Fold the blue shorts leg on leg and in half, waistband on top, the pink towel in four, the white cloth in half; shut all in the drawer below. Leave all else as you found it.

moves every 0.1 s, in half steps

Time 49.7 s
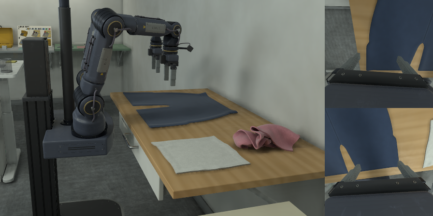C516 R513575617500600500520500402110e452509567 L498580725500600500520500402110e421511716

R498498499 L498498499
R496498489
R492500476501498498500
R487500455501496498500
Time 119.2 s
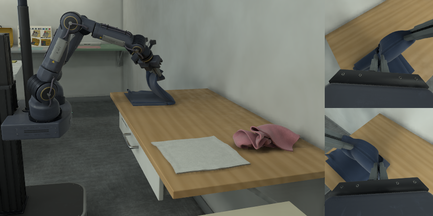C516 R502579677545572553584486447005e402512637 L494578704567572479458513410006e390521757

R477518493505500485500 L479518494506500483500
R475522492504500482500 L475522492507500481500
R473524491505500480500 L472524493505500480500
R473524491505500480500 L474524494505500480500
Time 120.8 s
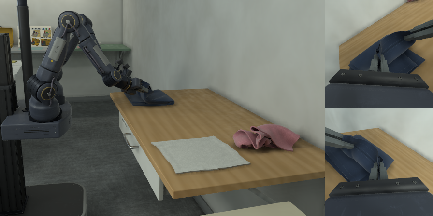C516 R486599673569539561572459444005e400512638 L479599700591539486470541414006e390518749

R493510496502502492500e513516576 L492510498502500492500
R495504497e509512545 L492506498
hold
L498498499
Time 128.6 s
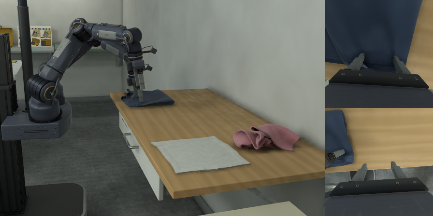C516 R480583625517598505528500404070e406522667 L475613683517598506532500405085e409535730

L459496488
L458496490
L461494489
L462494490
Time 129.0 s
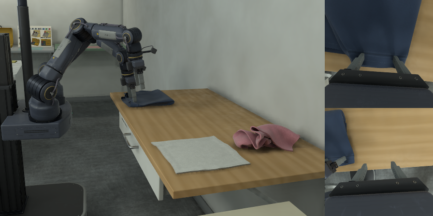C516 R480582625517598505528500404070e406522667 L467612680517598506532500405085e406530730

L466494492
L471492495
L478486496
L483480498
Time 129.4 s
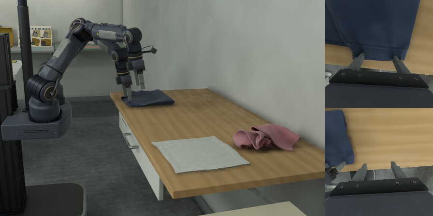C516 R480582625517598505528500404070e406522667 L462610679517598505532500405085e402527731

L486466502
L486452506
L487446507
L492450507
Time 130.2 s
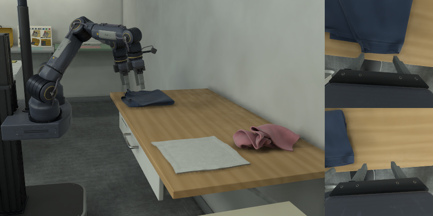C516 R480583625517598505528500404070e406522667 L459595680516598505532500405085e396522733

hold
hold
hold
L500500500
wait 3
B500498500
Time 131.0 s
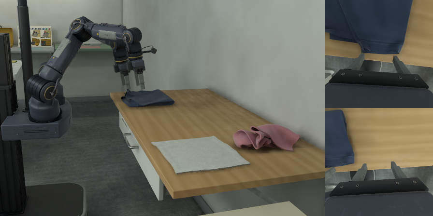C516 R480582625517598505528500404070e406522667 L459595680516598506532500405085e397522733

B502494501
B505487501
B507479502
B509472502
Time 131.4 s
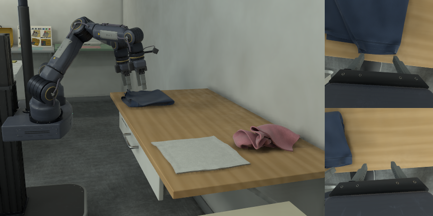C516 R483582622517598505528500404070e408522662 L462595676516598505532500405085e399522728

B511465503
B514459504
B515455504
B517450504
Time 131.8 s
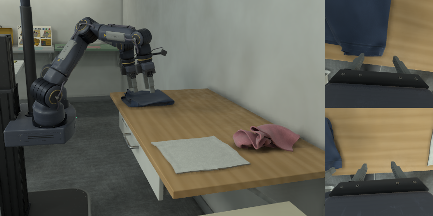C516 R493583607517598505529500404070e418522647 L471595662516598506533500406085e408522713

B519444505
B520439506
B521437506
B522435505
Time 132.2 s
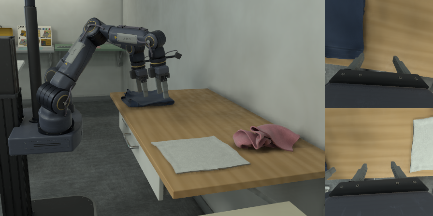C516 R507583586517598505531500405070e431522625 L485595641516598506534500406085e420522691

B523432506
B523431506
B522433506
B523431506
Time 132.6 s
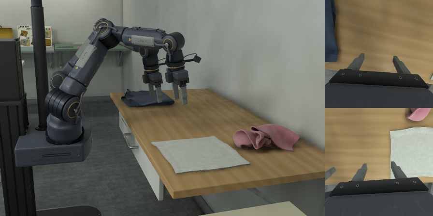C516 R525582563517598506533500405070e448522600 L501595617516598506536500407085e436522666

B523432506
B522435506
B520440505
B519442505
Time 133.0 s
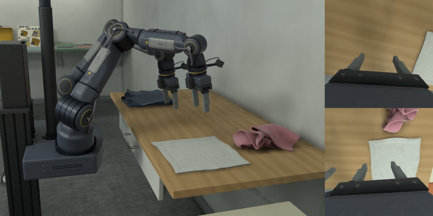C516 R542583540516598506534500406070e464522576 L517595593516598507538500407085e451522642

B518447505
B517450505
B514457504
B512463503
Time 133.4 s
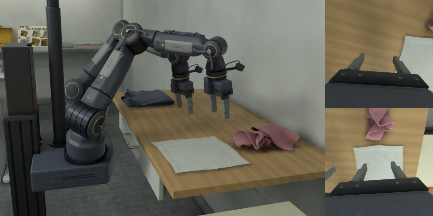C516 R555583523516598506536500407070e477522558 L530595576516599507539500408085e463522624

B510469502
B508476502
B506482502
B504489501
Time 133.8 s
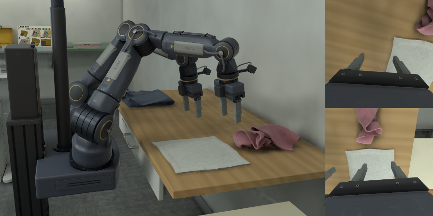C516 R562583514516598507536500407070e483522549 L536595567516598507540500408085e469522615

hold
hold
R507496508
R520498510501502498500
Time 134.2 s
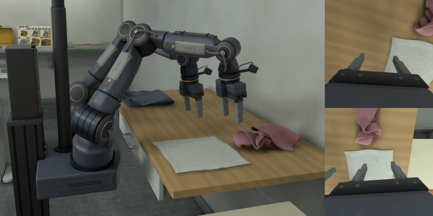C516 R563582514516598506536500407070e485522548 L536595567516598507540500408085e470522614

R534498517502502496500
R546496525501502494500
R556494530501504494500
R564494534504504493500e540530500
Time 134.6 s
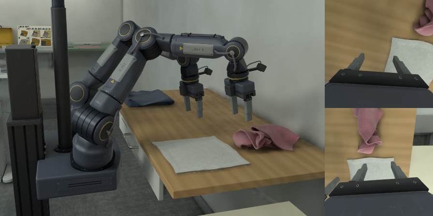C516 R573582519520598507534500406070e490526548 L537595567516598507540500408085e470522614

R565494535504504493500e542534501
R564494537502504492500
R566492538502506492500
R565492535504506493500
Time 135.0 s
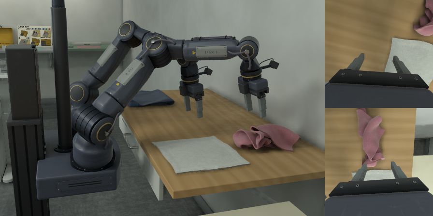C516 R588581527525597508531500405070e499532547 L537595567516598507540500408085e470522614

R560494532504504493500
R551494528502502492500
R537494521501502494500
R526496515
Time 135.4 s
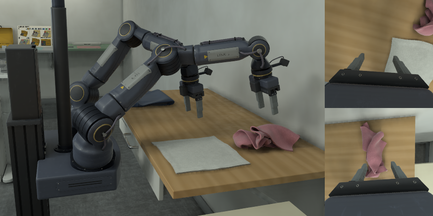C516 R599580533529595508528500404070e506538543 L537595567516598507540500408085e470522614

R513498506
R503498504501500498500
R497498501
hold
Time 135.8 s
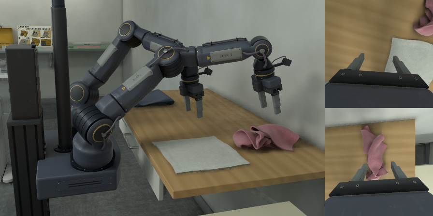C516 R601580534529595509528500404070e508539542 L537595567516598507540500408085e470522614

hold
hold
hold
R498498499
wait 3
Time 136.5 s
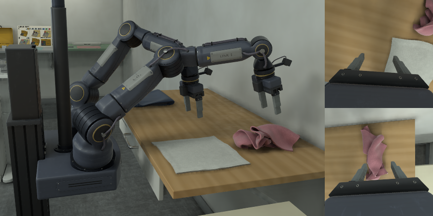C516 R601580533530595509528500404070e508539542 L537595567516598507540500408085e470522614

R502498496501498498494 L502496501501504498494
R508500493502496496500 L507496499499510497500
R515502487503492495500 L513494497500516496500
R521504486504488493500 L518492500501520494494
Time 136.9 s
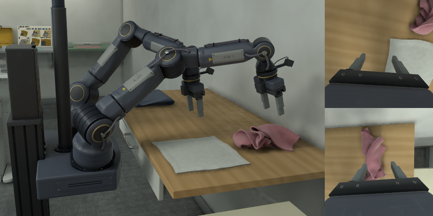C516 R604581531532594511532501405068e509540540 L539594566519598506531499405074e470522614

R525506481504486493500e518518478 L521492497502526492500
R527508482503486490494 L524492496500530491494
R527510482503484490500 L527494496500530491500
R525510486505484489497 L526494497500530491494
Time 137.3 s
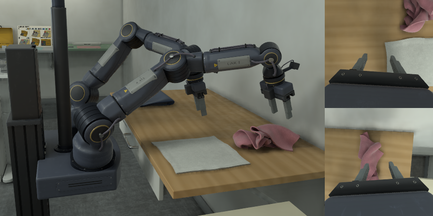C516 R610583528536592518543501410055e513542535 L545593565526597501510499401062e471523615

R523512485505486489500 L527494496501530489500
R521512488504486491500 L527496496501530489500
R520514492505484489500 L528496494500530491500
R517516493505484489500 L526496493500530491500
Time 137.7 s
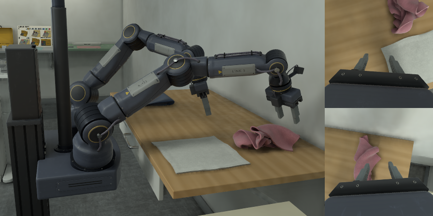C516 R615586525540588526553501415055e516544530 L551592564532595495487499401062e473525617

R513516497504486491500 L525498495500530491500
R512516499504488493500 L526500493498530490500
R511520501503488495500 L526502493496530491500
R509522500503488495500 L527502491496530491500
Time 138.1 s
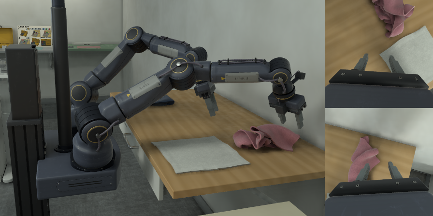C516 R619591525541585532561500421055e518547526 L557593562536592486465499406062e476528620

R509524500504488496500 L525506490496530491500
R508524502504488496500 L523508489494530490500
R506528501503490495500 L526510488494530490500
R505528503503490495500 L526510488496530491500
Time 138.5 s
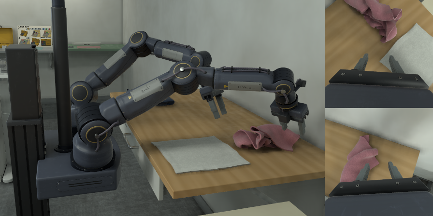C516 R621597525541583538567500426055e520550524 L563595560537589474445499417062e480533623

R504526502504490497500 L521510490496526494500
R502522501504490497500 L518508491496522494500
R499516502502494496500 L513506493496518494500
R497512501501496498500 L508504497497512496500
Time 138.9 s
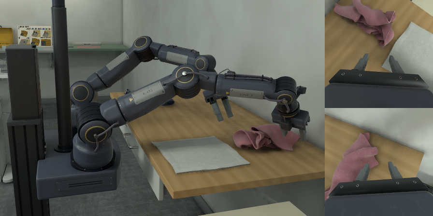C516 R622602525541581542572500430055e522553522 L567597558536587466432500427062e484538625

L503502499499506497500
R497500501
hold
hold
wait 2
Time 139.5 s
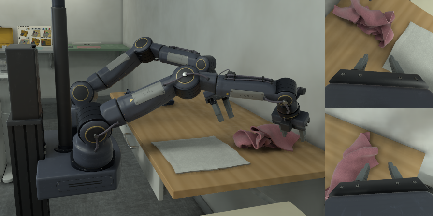C516 R622602525540581542572500431055e522553521 L568597558536587466431500428062e484539626

R496498503500500500494 L498500499498502499494e507514508
R496500503500502500500 L500502500496506498500e510518512
R496502504500504500500 L503504499495510497500
R494502504502504501500 L504504497493512496500
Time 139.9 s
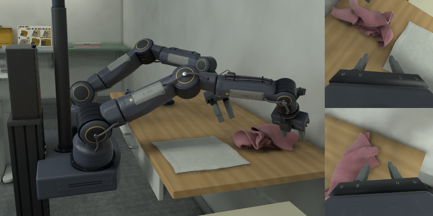C516 R622603525541581542571500430049e522553522 L568598557536586462428500431059e486542628

R494504504501504503500 L504506496491516496494
R495506506499504502500 L506508496492518494494
R494508508499506502500e501506516 L505508494492520494494
R495508506501506503500e499508515 L504508493490520493494
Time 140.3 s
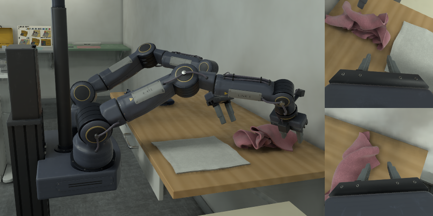C516 R621605526541582541569502427049e521553525 L570600556533582453419499441047e488547631

R495508506501506503500 L504510491489520495494
R496506504501506503500 L504510491491518496494
R496506504 L503510490492518494500
R496508504499504502500 L503510490492518494500
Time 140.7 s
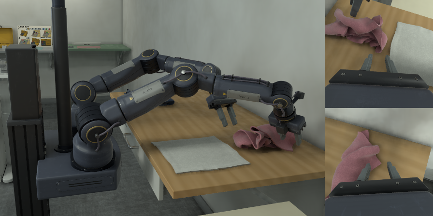C516 R621607527541582540566504425049e521553526 L571602554529577443412499453038e491554634

R496508507501506503500 L504510488489518495500
R496508507501506503500 L504512488489520495500
R496510504502504501500 L501512489492516494500
R496510504500504500500 L500512487494512495500
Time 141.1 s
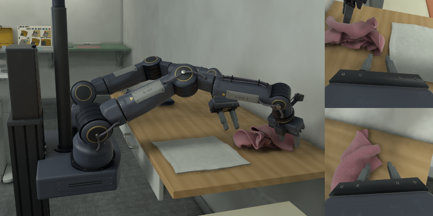C516 R620609528541583539563505422049e521553528 L573605551524572435406499465038e494562634

R497508505 L502512487496508498500
R501510507 L504514488
R501512507 L504516484
R502510505 L504516484
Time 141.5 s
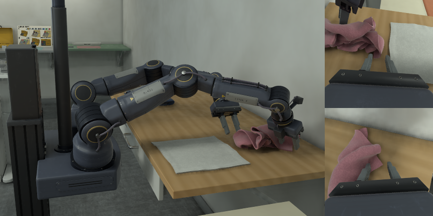C516 R621612529541583538562505422049e521554529 L574609548522571433405499469038e496565632

R504510506 L502516483
R505510507 L504516484
R505510507 L503516481
R506510505 L502514483
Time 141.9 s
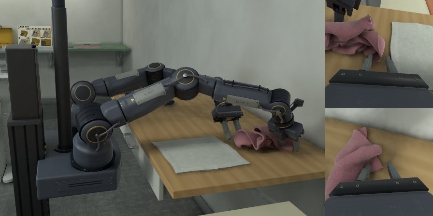C516 R622614531541583538562505422049e522556529 L575613544522571433405499469038e497568628

R504508504 L501510489
R501504503500500500500 L501506494
hold
hold
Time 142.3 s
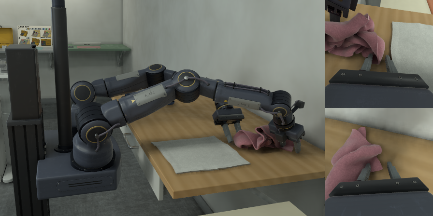C516 R623616531541583538562505422049e523558528 L575614542522571433405500469038e498569626

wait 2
R498500504500500500497 L497498501500500500497
hold
R496500504
R494500504498500499496
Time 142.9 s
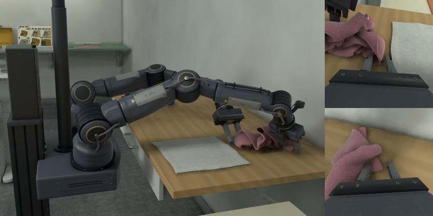C516 R623616531541583538562506422049e523558528 L575614542522571433405499469035e498569626

R496500504 L497498501501500498497
R496500504500500500497
L497498501500500500497
R494500504500500500497
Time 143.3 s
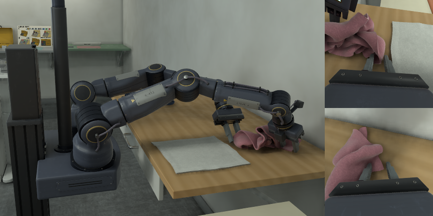C516 R623616532541583538562506422042e523558529 L575614542522571433405500469029e498568627

L498500499500500500497
R494500504500500500497
L497498501500500500497
R496502503498500499497
